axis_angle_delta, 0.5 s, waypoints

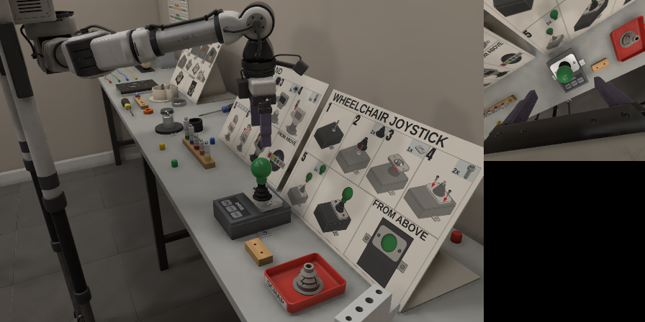R 496 -612 220, 1 0 -100, -45 -89 -1, 110. Base. Camera 7 -1273 541, 50 75 -43, 82 -57 -4

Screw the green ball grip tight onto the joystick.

done
